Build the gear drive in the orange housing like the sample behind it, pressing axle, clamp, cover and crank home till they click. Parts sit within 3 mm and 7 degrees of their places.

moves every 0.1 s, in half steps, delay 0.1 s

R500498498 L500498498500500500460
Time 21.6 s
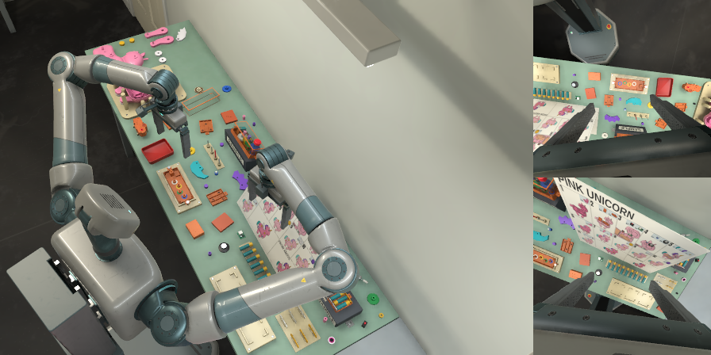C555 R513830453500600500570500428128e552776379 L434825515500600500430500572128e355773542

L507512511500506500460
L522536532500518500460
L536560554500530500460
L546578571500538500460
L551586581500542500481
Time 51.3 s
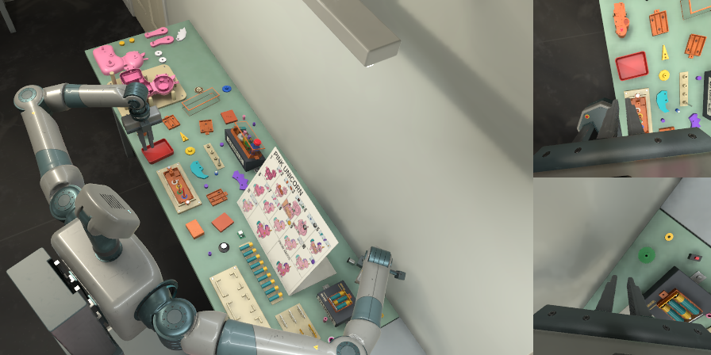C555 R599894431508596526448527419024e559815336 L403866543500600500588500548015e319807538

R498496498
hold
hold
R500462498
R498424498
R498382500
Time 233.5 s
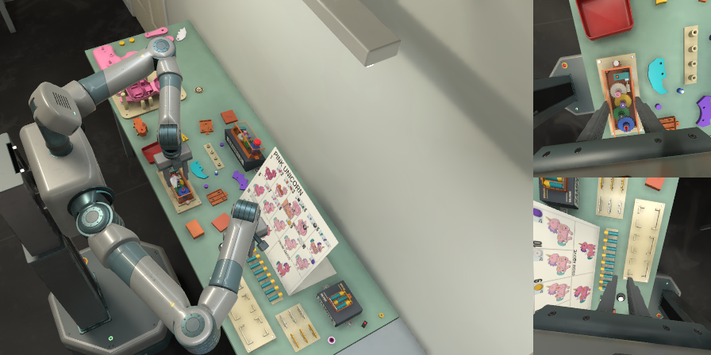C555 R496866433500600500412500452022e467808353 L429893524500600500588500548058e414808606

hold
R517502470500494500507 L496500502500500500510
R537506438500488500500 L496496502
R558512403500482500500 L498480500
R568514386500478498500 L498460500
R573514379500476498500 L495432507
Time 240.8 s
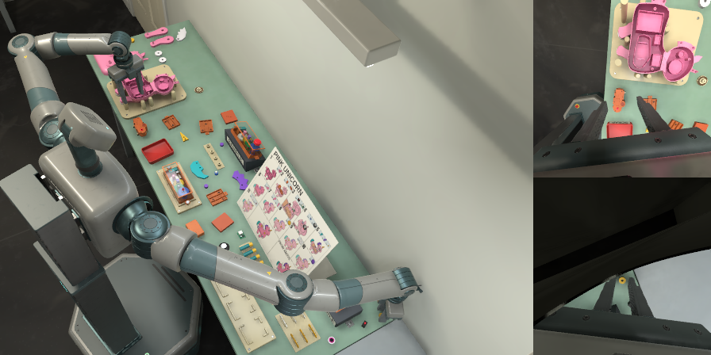C555 R611904400500600500498500400029e529821384 L379866607500600500572500569068e294807602

R498498500500500498472
hold
hold
hold
hold
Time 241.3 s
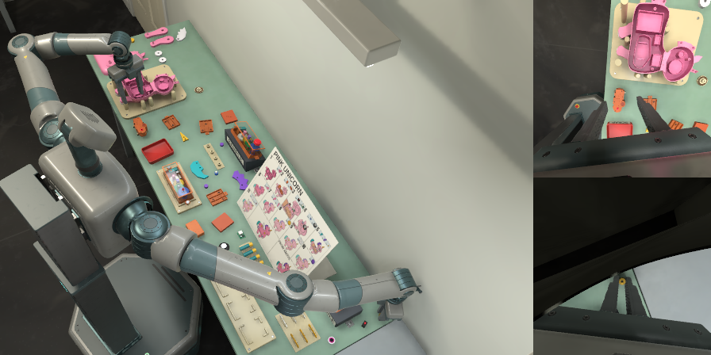C555 R611905400500600500498500400015e529822383 L379866607500600500572500569068e294807602

hold
R496460500
R496422500
R496382500
R490370499e497446488 Le504498502
R461386496
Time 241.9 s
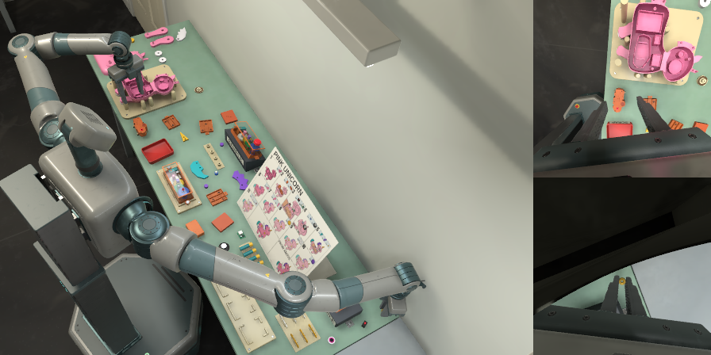C555 R611892400501600500498500400015e528818381 L379866607500600500572500569068e294807602

R426414490500500502500
R390450484
R369474480
R357490479
R353494482
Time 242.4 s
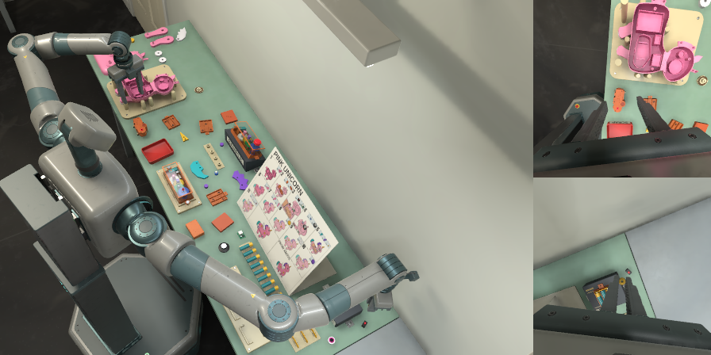C555 R594878397501600499498499400015e518812363 L379866606500600500572500569068e294807602

R351496482
R351498480
R351498480e407522420
R351498482
R352498490
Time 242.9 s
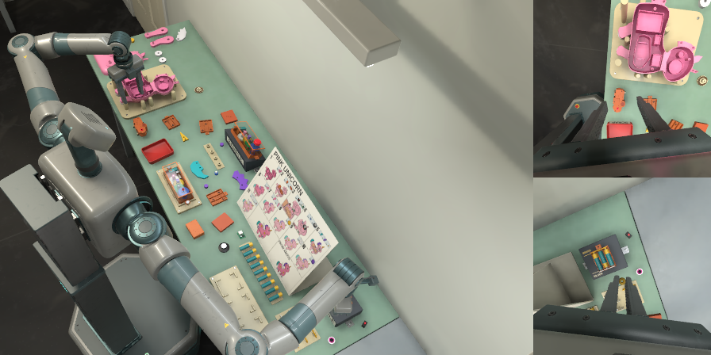C555 R564878393501600499498499400015e499815341 L379866607500600500572500569068e295807602

R353498502
R360498525
R369496550e463508478
R388498583e504504504
R407498607e539498524
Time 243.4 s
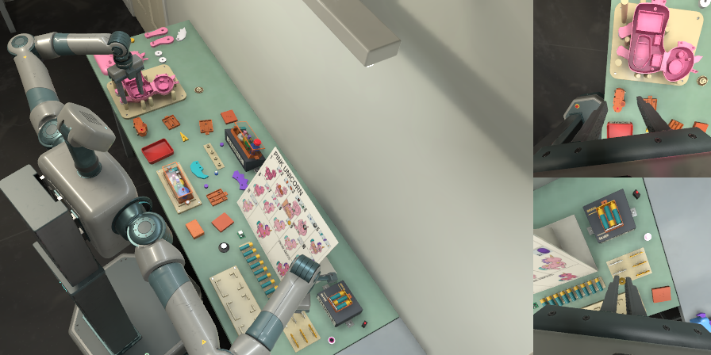C555 R533877398501600499498500400015e484819330 L379866607500600500572500569068e295807603

R427498625e571486545
R442498633e591480563
R451498638
R453496640
R453496638
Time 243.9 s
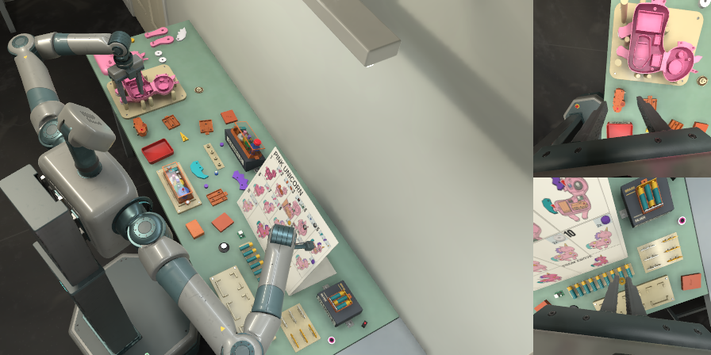C555 R521877425500600499498499400015e501815343 L379866607500600500572500569068e295807603

R455496638
R455498638e603474632
R455498638e598472640
R453498638
R450496636
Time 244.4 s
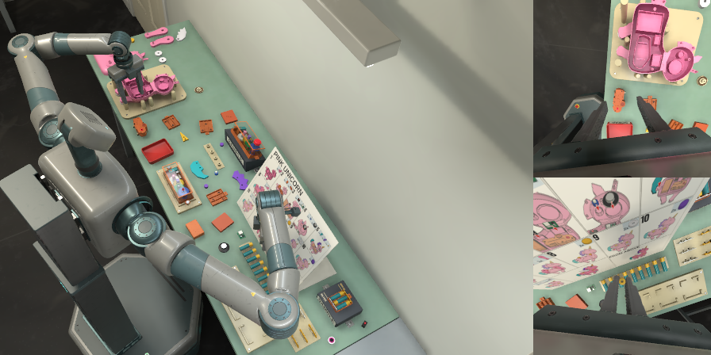C555 R512877451500600499498499400015e519811364 L379866607500600500572500569068e295807603

R442496631
R431496626
R416496616e546478660
R405496607
R392496594
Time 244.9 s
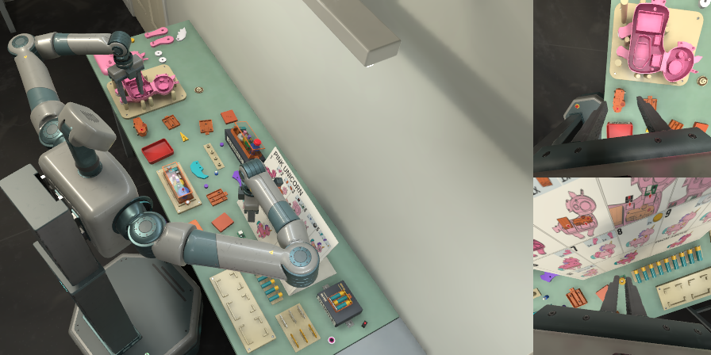C555 R498876478500600499498499400015e533807397 L379866607500600500572500569068e295807602

R382498581
R375498572e500486667
R372496566e490482666
R370496562e476484672
R370496560e462486673
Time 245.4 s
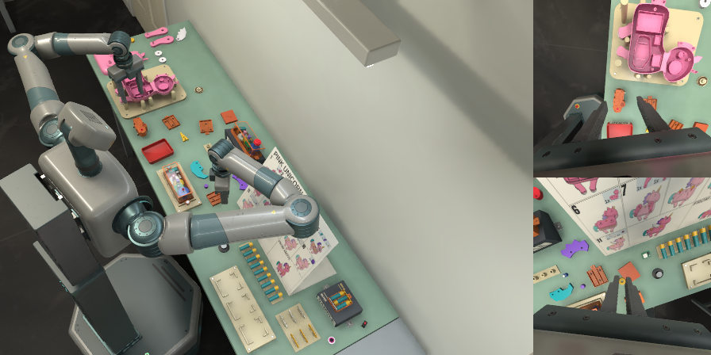C555 R471876496500600500498500400015e534802440 L379866607500600500572500569068e294807602

R370498560e450490672
R370498560e440490667
R370502560
R376508558
R404528545
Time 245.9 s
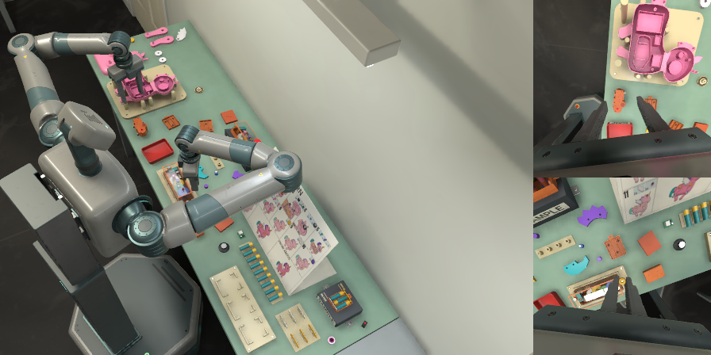C555 R446876507500600499498499400015e524800469 L379866607500600500572500569068e294807602

R439546527
R471546511
R490532501
hold
R498506498
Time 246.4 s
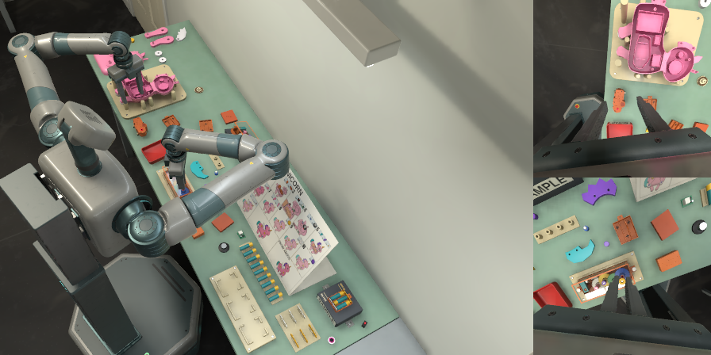C555 R436883512500600500498500400015e515806485 L379866607500600500572500569068e295807603

R500504498
hold
hold
hold
hold
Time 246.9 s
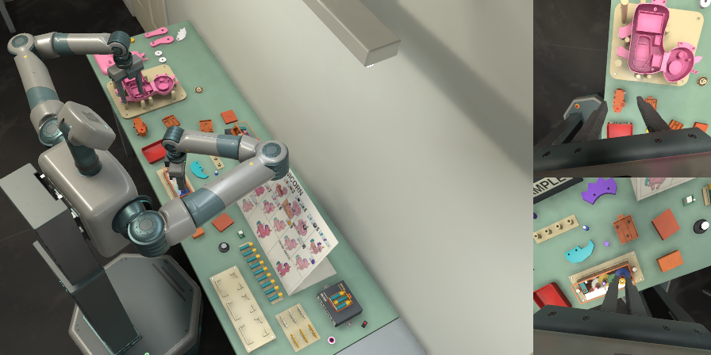C555 R436884513500600500498500400015e515807485 L379866607500600500572500569068e294807602

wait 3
R500500496
R501500494
hold
hold
R500498498
hold
hold
R500500498
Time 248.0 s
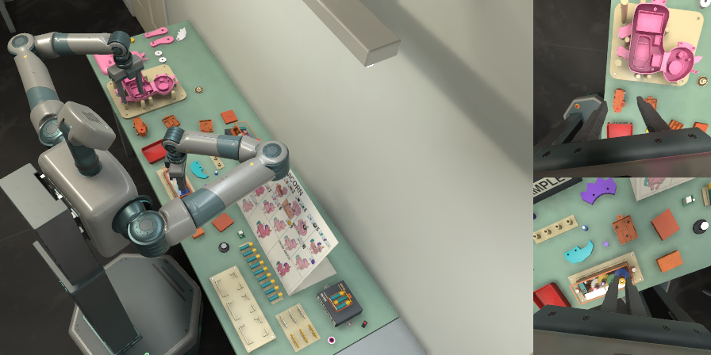C555 R436884512500600500498500400015e516807485 L379866607500600500572500569068e294807602

R500504498
R500508498
R500510498
R500512498
R500512498
R500512498
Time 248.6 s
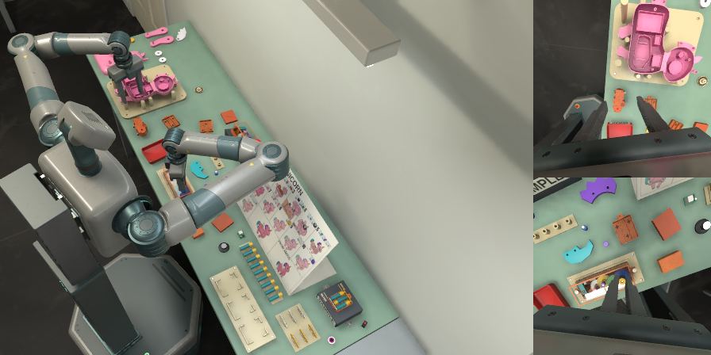C555 R436886512500600500498500400015e516808485 L379866607500600500572500569068e294807602

R500512498e496504502
R500510498
R500508498
hold
hold
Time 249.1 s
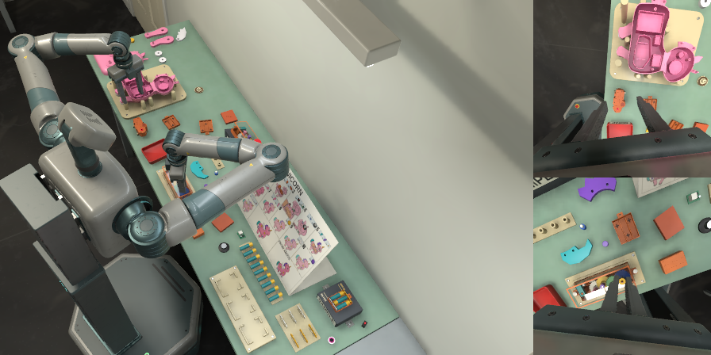C555 R436889512500600500498500400015e515809485 L379866607500600500572500569068e295808602

hold
R500500496500500500510 L533498486500490500474
R500496498 L568498477500478500500
R502484498 L605498464502468498500
R506466497 L624498460502464498500e624470545
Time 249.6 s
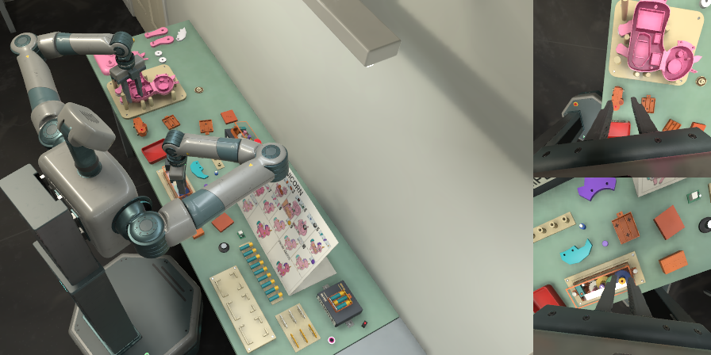C555 R436889512500600500498500400025e515809485 L385866605500600500567500574042e303806607

R519444488 L630500456502460498500e633470542
R536434478 L632500456500460498500e639472535
R568442462 L632500454500458498500e642476527
R597460449 L634498455500458496500
R616474441 L634498455502458496500
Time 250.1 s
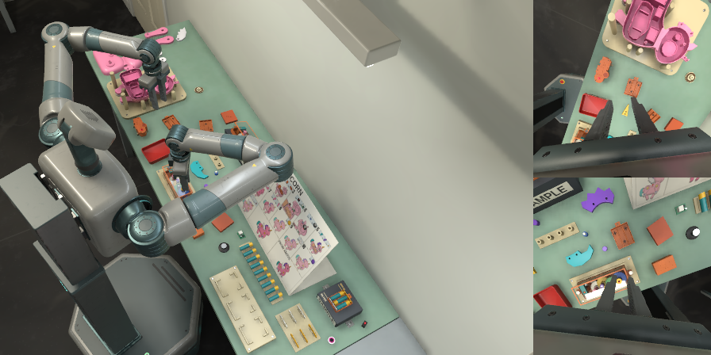C555 R441879510500600500498500400025e519802478 L410867598501600500546499589042e326801613

R622482436 L634498455502460496500
R624484436 L632498456502460498500
R622484434e542500332 L632500456500460498500e640486489
R619484429e530498330 L632500456500458496500
R616482423 L632498456500458496500
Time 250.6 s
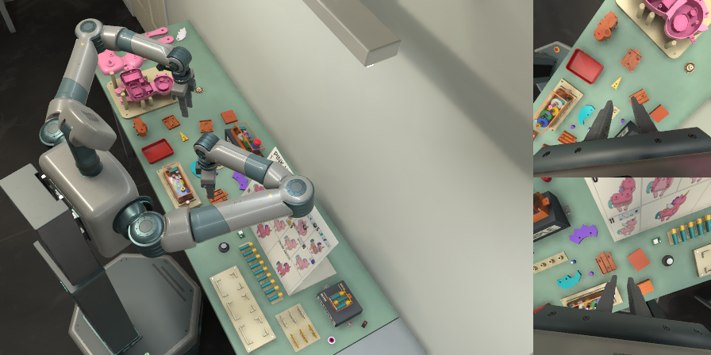C555 R469875497499600500498500400025e534801438 L441867589502600501515499599042e361797613

R612484415 L632498457500460496500
R605482410 L632498457500460496500
R598484403 L632500457502460496500e628498454
R591482396 L632500457502458496500e627496446
R585482390 L630500458502460496500e622500440
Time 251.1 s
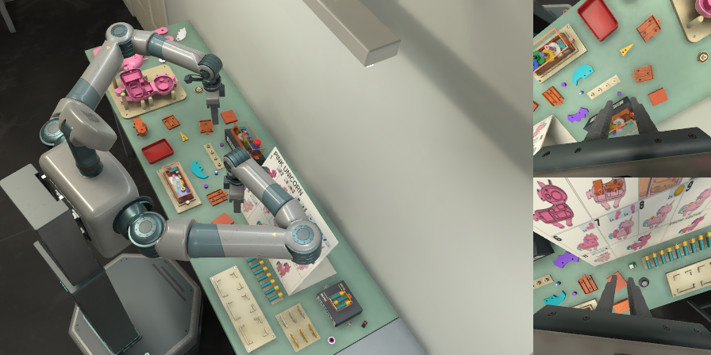C555 R492871479499600500498500400025e534803401 L469867580503600502485499599042e389796605

R580482389 L630500458500460496500e621504433
R578484387 L630500460500460496500e617510427
R578484387 L630500460499458494500e616508419
R578484387 L630500460499458494500
R574482389 L628500460499458494500
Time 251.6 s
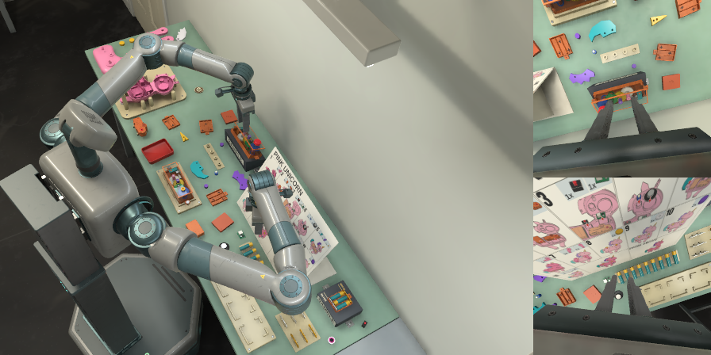C555 R510868456499600500498500400025e522808369 L497867572504600502457500590042e414796590

R566484404 L628500460500460496500
R552488422 L625506462502462496500
R531492452 L601538469502468496500
L574574478502476496500
R501496494 L539608490e541566447
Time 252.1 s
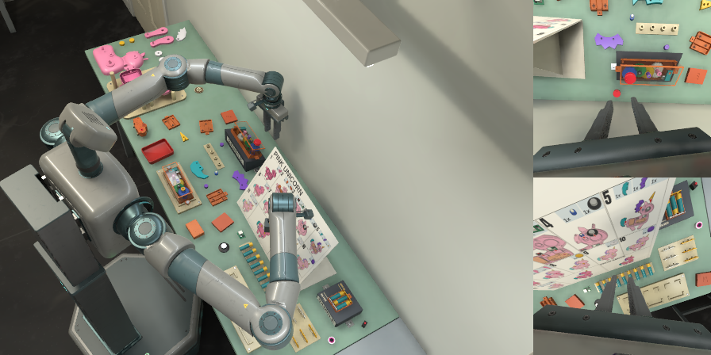C555 R522866439499600500498500400025e513811355 L522870564505600503434501575042e435803568

L516622498
L502612504
L496588500
L496554500
L496528500
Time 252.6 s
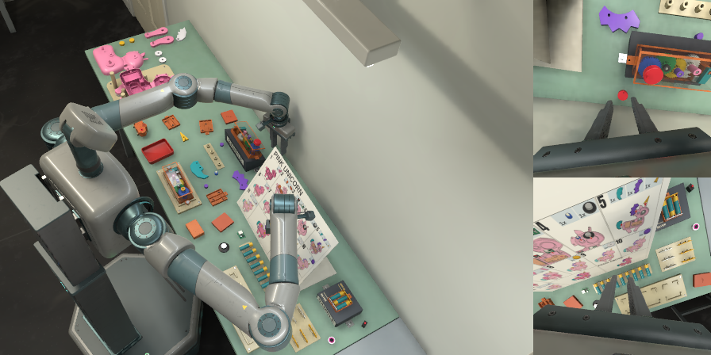C555 R522866439500600500498500400025e513811355 L526893563506600503431501572042e437815565

hold
hold
hold
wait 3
R496496502
hold
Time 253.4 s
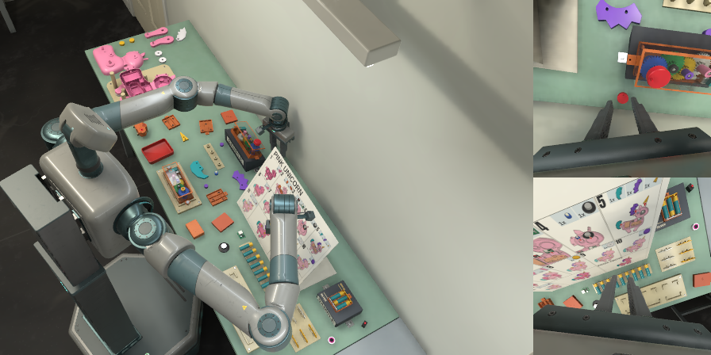C555 R522866439500600500498500400025e513811355 L526895563506600504431501572042e437816565

hold
R496498502
R496498500
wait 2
L496518500
L496536500
L494550501
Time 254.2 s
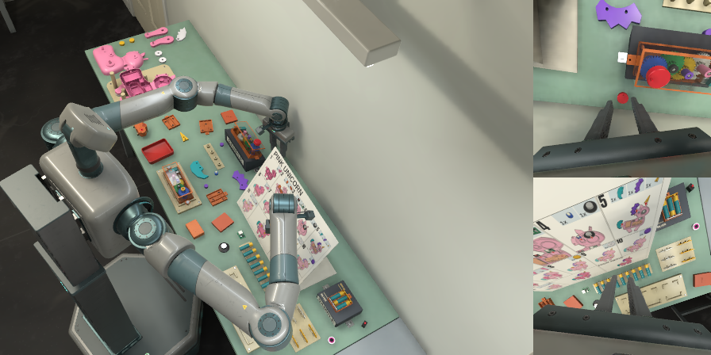C555 R522866439500600500498500400025e513811356 L526896563506600504431501572042e437818564

L496546500
L496532500
hold
hold
L496498498500500500460
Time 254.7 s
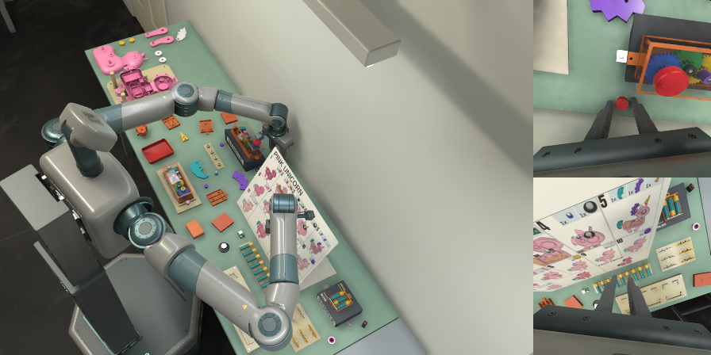C555 R522866439500600500498500400025e513811356 L526904563506600504431501572042e438822564

L496498500500500500460
L496498500500500500470
hold
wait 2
L496462498
L496426498e502456502
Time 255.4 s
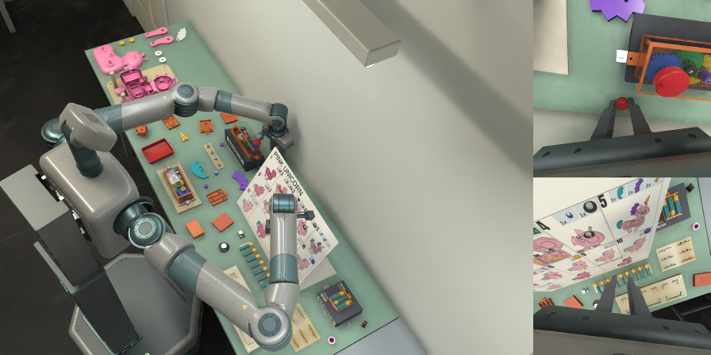C555 R522866439500600500498500400025e513811356 L526903563506600504431501572029e438822564

L498386500e498434504
L496370500e498426500
L496362500e499422494
L492364497500504500500
L476382486500530502500
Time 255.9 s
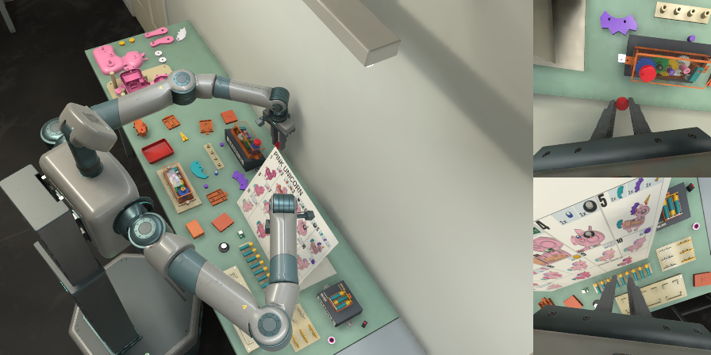C555 R522866439500600500498500400025e513811356 L526878563506600504431501573029e436806566

L455410477502560504500
L434446467505592506500
L421472460505610508500e457476553
L417490457505620508500e459486551
L414496453505622508500e461490547
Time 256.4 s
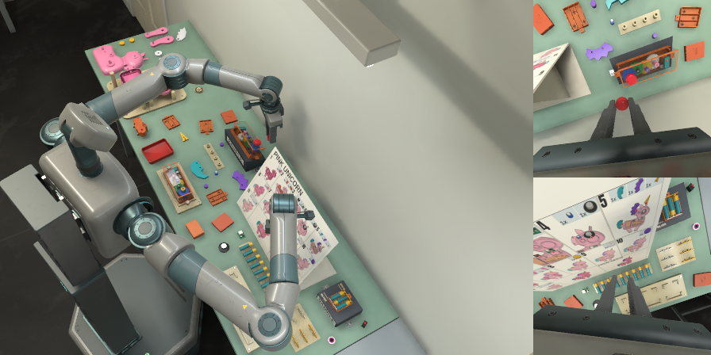C555 R522866439500600500498500400025e513811356 L514866557505600504486497599029e428797576

L414500453505624508500e464498542
L412500453505624510500e464498538
L412500453505624510500e467500534
L414500453503624510500e475502527
L415500455503624510500e477504525
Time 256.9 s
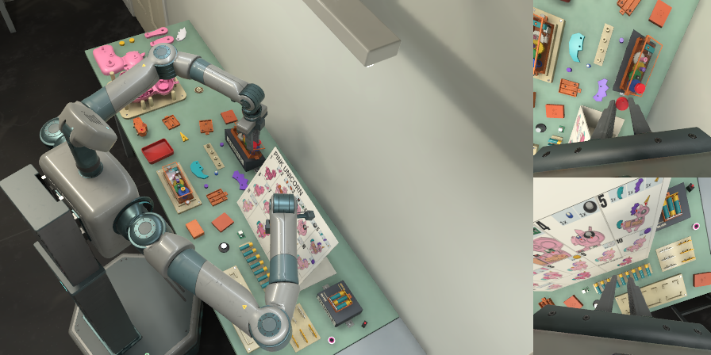C555 R522866439500600500498500400025e513811356 L497866547503600505568494573029e420796584

L415500455501624510500e478506522
L415500455501624510500e476504523
L415498455501624508500
L414498453501624508500
L414498453501624508500
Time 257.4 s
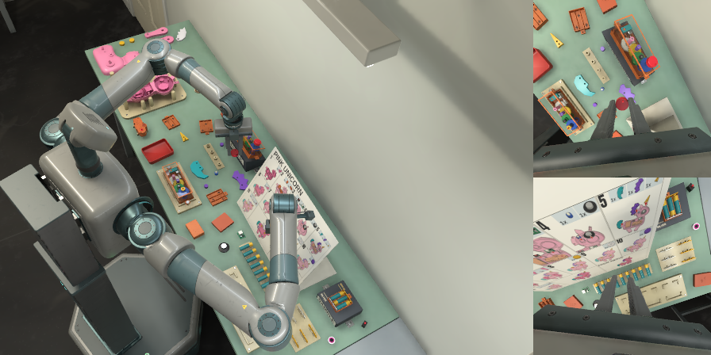C555 R522866439500600500498500400025e513811356 L480866537501600504600499492029e414796589

L415498455501624510500
L415498455499624510500e491508509
L415498455499624510500e493506507
L415500455499624510500e495508507
L415500455499624510500e498510504
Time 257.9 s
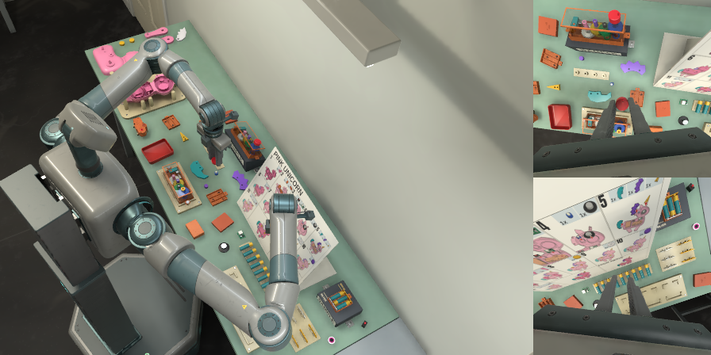C555 R522866439500600500498500400025e513811356 L463866527499600505555505417029e412798592

L414498453497624510500e502514502
L414498453497624510500e504516502
L415498455495624511500e506514497
L415498455495624511500
L417506457495618511500
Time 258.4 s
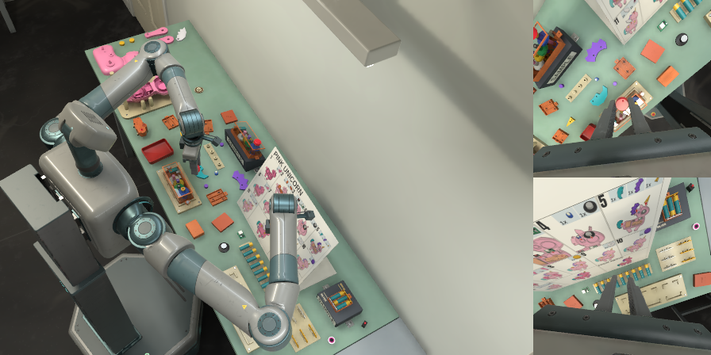C555 R522866439500600500498500400025e513811356 L448866519497600505477504403029e412800592

L432536463497598508500
L449570473497572506500
L470588485498542504500
L485582494
L494558499
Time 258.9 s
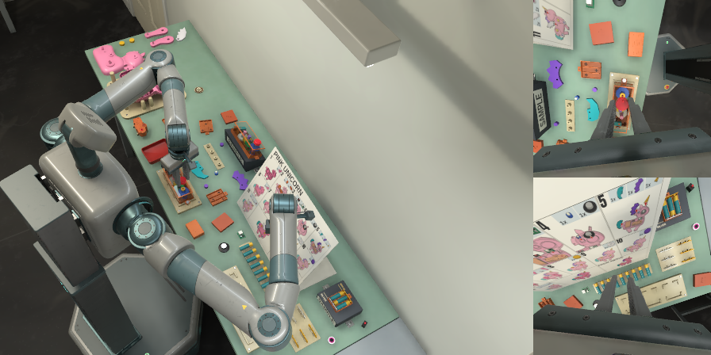C555 R522866439500600500498500400025e513811356 L436879512495600505427500432029e416812590

L496532498
L498514498
L498506500
L498504500
hold
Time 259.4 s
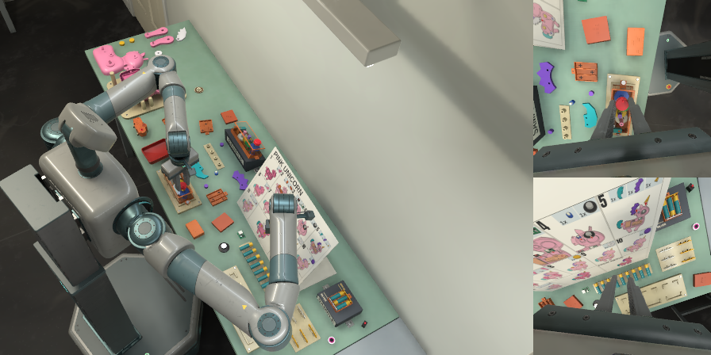C555 R522866439500600500498500400025e513811356 L436884512495600505427500432029e416815590

hold
hold
L498500500500498498500
L498502500500486498500
L498506502500474500500
L496510500500476500500
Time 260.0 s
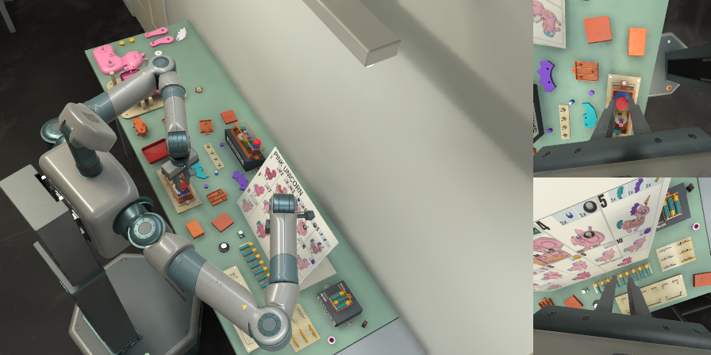C555 R522866439500600500498500400025e513811356 L436884512496600505430500429029e416816590

L496512500
L496512500
L498510500
hold
L498502500
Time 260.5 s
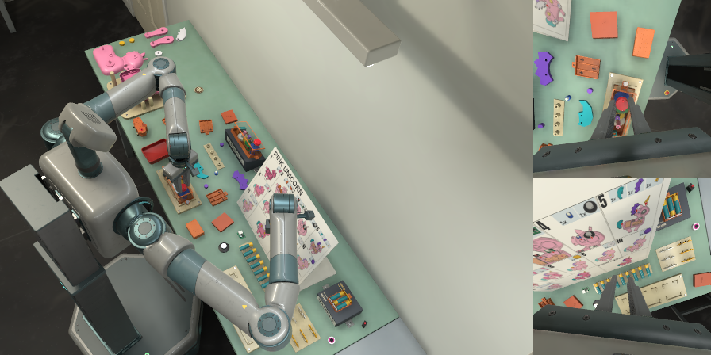C555 R522866439500600500498500400025e513811356 L436887512495600505436500423029e415818590

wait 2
L496504500
L496508500
L496514500
L498518500
L498524500
L496528500
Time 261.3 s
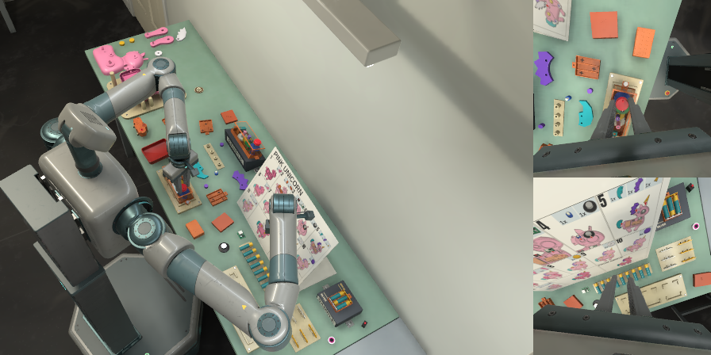C555 R522866439500600500498500400025e513811356 L436887512495600505436501423029e415818590

L496528500
L496524500
L496508502
L496494500
L496492500
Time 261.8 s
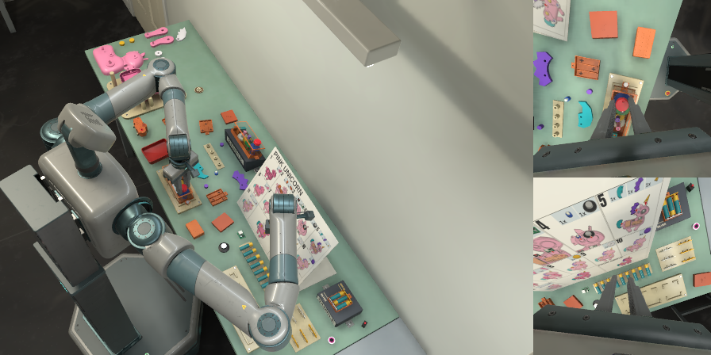C555 R522866439500600500498500400025e513811356 L436888512495600505436501423029e415819590

hold
hold
hold
L496492500500500500500
hold
